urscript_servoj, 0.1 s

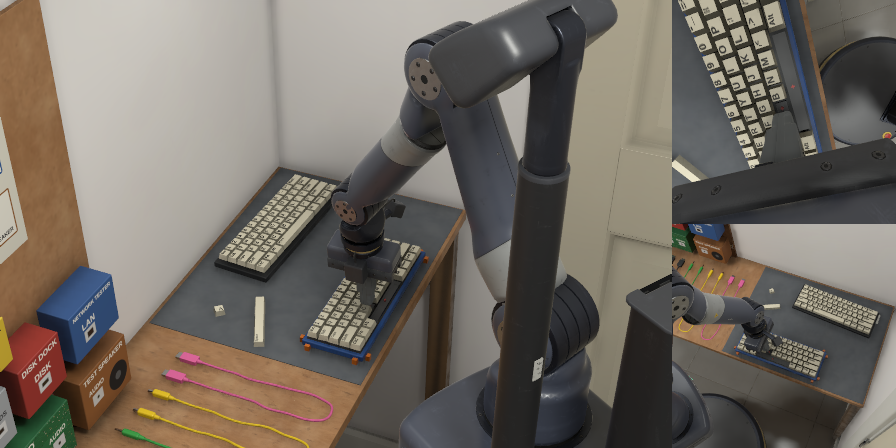R joints -10 36 108 -13 33 77, 435 35 49, 8 -12 -99, -83 -56 0, 0. Torso joints 497. Base. Camera -745 835 1252, 68 -43 -59, -54 -84 -2
servoj([-0.1672, 0.6322, 1.8888, -0.2351, 0.5759, 1.3405])
rq_move(255)
set_torso([0.497])
set_base([0.000, 0.000, 0.0000])

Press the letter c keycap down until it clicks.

servoj([-0.1666, 0.6385, 1.8898, -0.2378, 0.5685, 1.3431])
set_base([0.000, 0.000, -0.0002])
